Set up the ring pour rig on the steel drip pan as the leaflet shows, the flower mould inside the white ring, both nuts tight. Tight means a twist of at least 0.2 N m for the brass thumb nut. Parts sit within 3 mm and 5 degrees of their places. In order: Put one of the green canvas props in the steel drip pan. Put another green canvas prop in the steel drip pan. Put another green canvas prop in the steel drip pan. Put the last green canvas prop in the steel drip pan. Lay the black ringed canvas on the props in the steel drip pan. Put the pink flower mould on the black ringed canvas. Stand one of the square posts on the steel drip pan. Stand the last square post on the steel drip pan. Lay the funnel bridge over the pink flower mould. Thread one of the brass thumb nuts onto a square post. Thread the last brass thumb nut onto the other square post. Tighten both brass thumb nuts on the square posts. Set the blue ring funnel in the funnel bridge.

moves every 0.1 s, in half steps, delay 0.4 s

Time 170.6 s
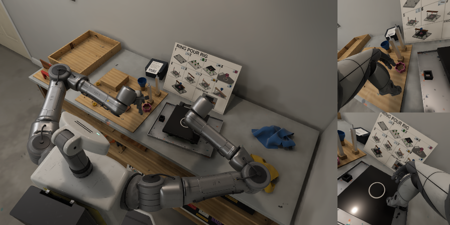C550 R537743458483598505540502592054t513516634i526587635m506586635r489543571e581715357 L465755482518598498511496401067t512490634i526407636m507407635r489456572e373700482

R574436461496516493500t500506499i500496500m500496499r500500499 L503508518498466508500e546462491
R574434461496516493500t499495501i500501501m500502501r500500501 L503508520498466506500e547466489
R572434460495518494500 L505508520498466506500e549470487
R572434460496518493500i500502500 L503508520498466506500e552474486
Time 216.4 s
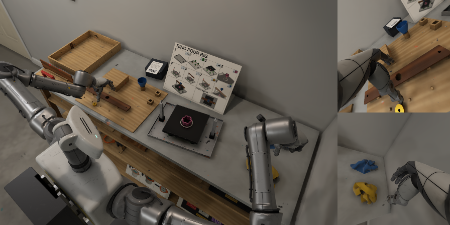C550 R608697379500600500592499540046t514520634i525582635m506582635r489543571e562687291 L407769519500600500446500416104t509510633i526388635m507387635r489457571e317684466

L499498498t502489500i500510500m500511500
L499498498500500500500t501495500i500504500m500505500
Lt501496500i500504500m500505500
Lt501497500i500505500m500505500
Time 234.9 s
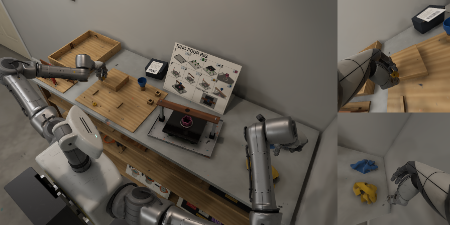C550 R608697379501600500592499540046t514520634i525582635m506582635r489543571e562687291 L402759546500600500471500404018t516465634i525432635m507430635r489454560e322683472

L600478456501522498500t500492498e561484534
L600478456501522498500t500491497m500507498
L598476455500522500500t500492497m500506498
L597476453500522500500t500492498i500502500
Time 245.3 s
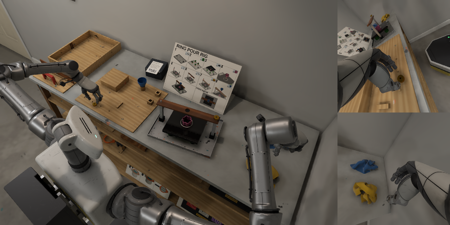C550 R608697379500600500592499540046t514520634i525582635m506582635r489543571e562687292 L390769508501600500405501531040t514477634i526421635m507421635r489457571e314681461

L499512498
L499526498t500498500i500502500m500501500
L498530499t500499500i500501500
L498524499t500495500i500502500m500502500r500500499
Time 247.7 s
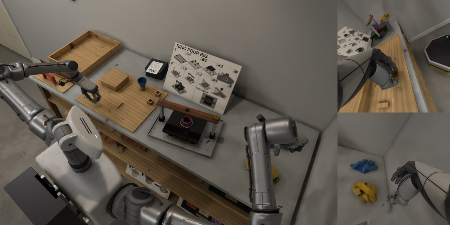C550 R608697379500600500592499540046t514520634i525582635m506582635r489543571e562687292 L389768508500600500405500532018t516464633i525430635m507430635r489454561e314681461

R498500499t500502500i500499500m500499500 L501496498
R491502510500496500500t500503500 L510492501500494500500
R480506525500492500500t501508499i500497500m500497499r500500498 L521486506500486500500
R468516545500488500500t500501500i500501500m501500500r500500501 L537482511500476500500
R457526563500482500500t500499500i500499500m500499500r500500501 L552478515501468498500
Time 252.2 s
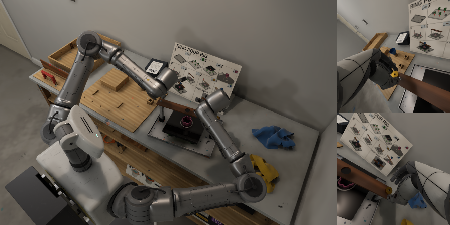C550 R560730450500600500545500589041t514522634i525580635m506579635r489543571e572713347 L493728479502600499546498411017t516464633i525430636m507430635r489453560e421652477

R499498498
hold
R496498499
hold
L496498499499500498500
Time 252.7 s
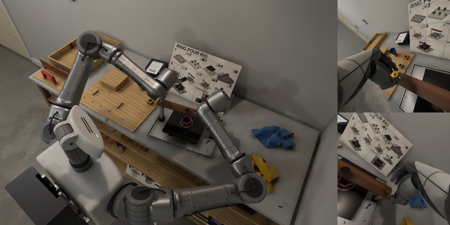C550 R560730449500600500546500589041t514522634i525580635m506579635r489543571e572713347 L493728478502600499545499411017t516464633i525430636m507430635r489453560e421652477

L494500498500500494500
L492506500500500494500
L494512500
L496520499
L498526499
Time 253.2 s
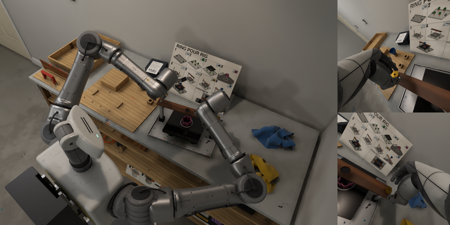C550 R560730449500600500546500589041t514522634i525580635m506579635r489543571e573713347 L493728478503600499545498411017t516464633i525430636m507430635r489453560e420652477

L498526499
L496522499
L496516499
hold
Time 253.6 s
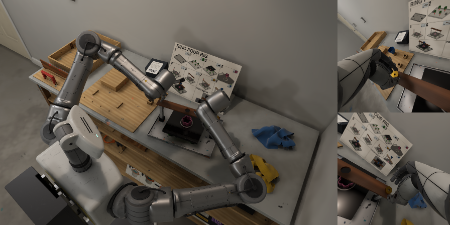C550 R560730449500600500546500589041t514522634i525580635m506579635r489543571e573713347 L492731478505600499545497411017t516464633i525430636m507430635r489453560e419653479

Lt503488497i499507498m500504500
hold
hold
L496496499
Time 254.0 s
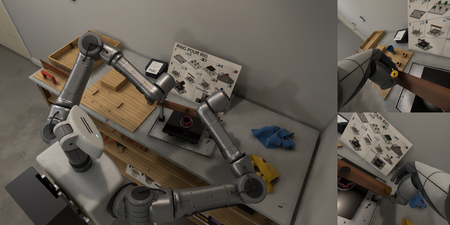C550 R560730449500600500545499589041t514522634i525580635m506579635r489543571e573713347 L492735478505600499545497411017t516463633i526430636m507431634r489453560e420656480

L496486499
L496474501
L496466499t503489496m500505498
L496470499
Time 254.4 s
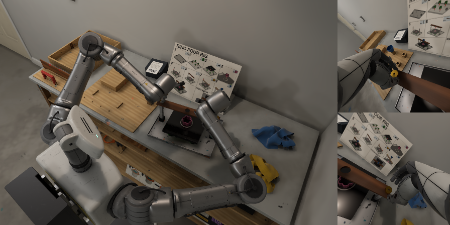C550 R560730449500600500546500589041t514522634i525580635m506579635r489543571e573713347 L492735478505600499545497411017t516463633i526430635m507431635r489453560e421656480

L498476499
L498486499t503489497
Lt503489497
Lt504489497
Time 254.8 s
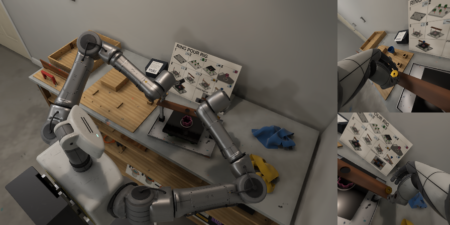C550 R560730449500600500545500589041t514522634i525580635m506579635r489543571e573713347 L492731478505600499545497411017t516463633i526430636m507430636r489453560e419654479

Lt504489496
Lt504489496
Lt504489496
Lt504489497
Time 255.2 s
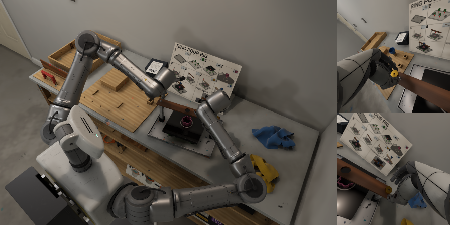C550 R560730449500600500546500589041t514522634i525580635m506579635r489543571e573713347 L492728478505600499545497411017t516463633i526430636m507430635r489453560e418652478

Lt504489497
L496498499t504489497
L494498500t504489497
Lt504489497
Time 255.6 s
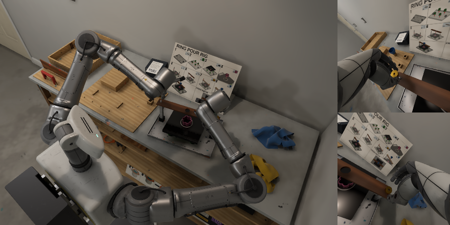C550 R560730449500600500546500589041t514522634i525580635m506579635r489543571e573713347 L492728478505600499545497411017t516463633i526430636m507430635r489453560e418652478

Lt504489497
Lt504489497
Lt504489496
L499500498t504489496
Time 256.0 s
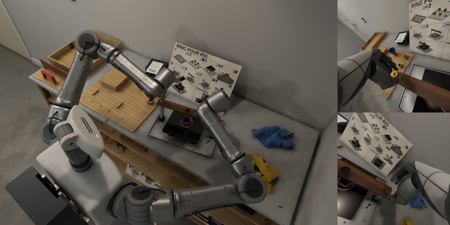C550 R560730449500600500546500589041t514522634i525580635m506579635r489543571e573713347 L492728478505600499545497411017t516463633i526430636m507430635r489453560e418652478

L501502496501500502500t504489496
L501506496t504489497i498508498
L499512498t504489497
L496520499t504489497m500506498
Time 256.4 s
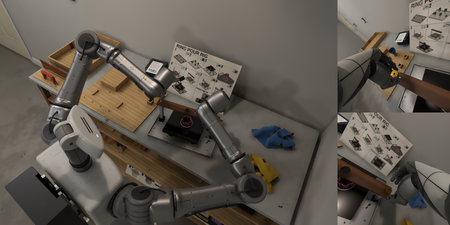C550 R560730449500600500546500589041t514522634i525580635m506579635r489543571e573713347 L492728478505600499545497411017t516463633i526430636m507430635r489453560e418652478

L496524499t504489497
L498526499t504489497
L498524499t504489497m500505498e512510501
L496518499t504488496
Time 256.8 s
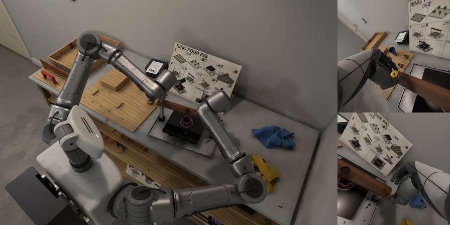C550 R560730449500600500546500589041t514522634i525580635m506579635r489543571e573713347 L492731478504600499545498411017t516463633i526430636m506430635r489453560e420653478

Lt505488496
Lt505488496
Lt504489497
L498508501t504489497
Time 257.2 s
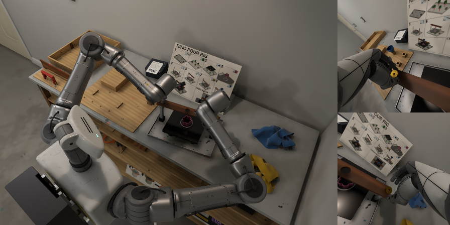C550 R560730449500600500546500589041t514522634i525580635m506579635r489543571e573713347 L492735478504600500545498411017t516464633i526430636m506431635r489453560e421655479

L496502501t504489497
L496492499t505488496m500504499
L496480499t505488496
L498470499t505488496
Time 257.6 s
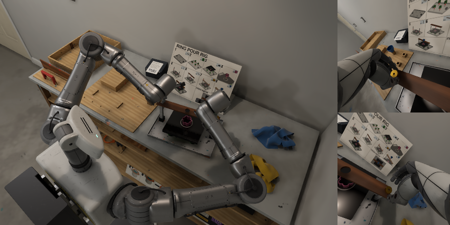C550 R560730449500600500546500589041t514522634i525580635m506579635r489543571e573713347 L492736478504600500545498411017t516463633i526430636m506431635r489453560e422655479

L496468499t504489496
L496472499t504489496
L496480499t504489496
Lt504489497
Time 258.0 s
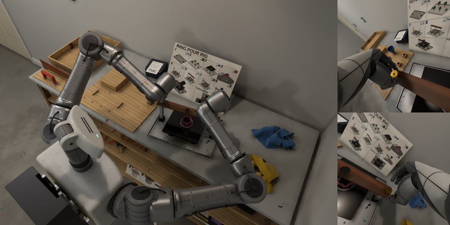C550 R560730449500600500546500589041t514522634i525580635m506579635r489543571e573713347 L492733478504600499545498411017t516463633i526430636m506430635r489453560e421654479

Lt504489497
Lt504489497
Lt504489497
Lt504489497
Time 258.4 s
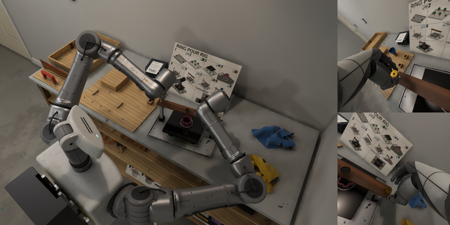C550 R560730449500600500546500589041t514522634i525580635m506579635r489543571e573713347 L492728478504600499545498411017t516463633i526430636m506430635r489453560e419652478

Lt504489496
L498500499t504489496
L500502500502500499500t504489496
L498506499505500497500t504489497
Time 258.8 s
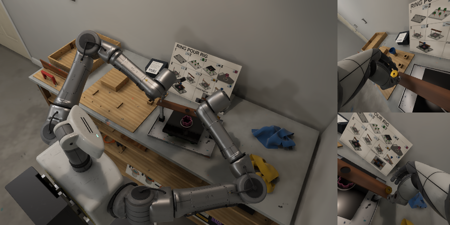C550 R560730449500600500546500589041t514522634i525580635m506579635r489543571e573713347 L492728478504600499545498411017t516463633i526430636m506430635r489453560e419652477

L496512499t504489497
L498520499t504489497
L498526501t504489497
L498526499t504489497
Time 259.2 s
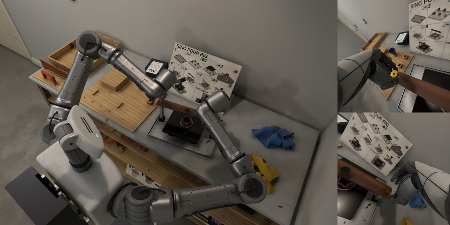C550 R560730449500600500546500589041t514522634i525580635m506579635r489543571e573713347 L493729478505600501545498411017t516463633i526430636m506430635r489453560e420652477

L496522499t504489497
L496516499t504489497
Lt504489496
Lt505489497
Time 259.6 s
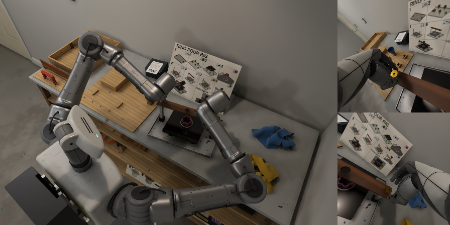C550 R560730449500600500546500589041t514522634i525580635m506579635r489543571e573713347 L493734478505600501545499411017t516463633i526430636m506430635r489453560e421654478

Lt505489497
Lt504489497
L496502499t505489497
L496486499t504491498
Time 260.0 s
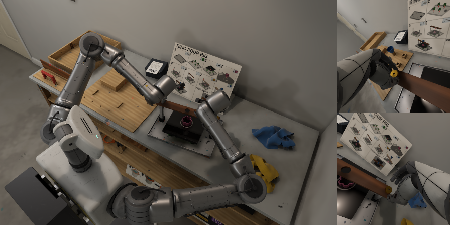C550 R560730449500600500546499589041t514522634i525580635m506579635r489543571e573713347 L493736478505600502545499411017t516463633i526430636m506431635r489453560e422655479

L496472499t504493498i499507498m501501500
L496466499t504493498
L496468499t504493498
L498474499t504493498
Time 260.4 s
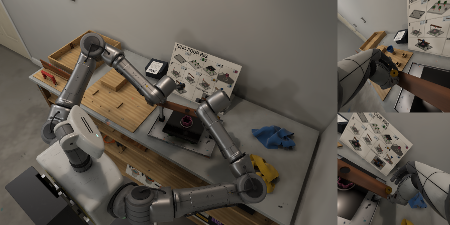C550 R560730449500600500546500589041t514522634i525580635m506579635r489543571e573713347 L493736478505600501545499411015t517462633i525430636m506432635r489453560e422656479

L498482499t504493498m500502499
Lt504493498
Lt504493498
Lt504493498
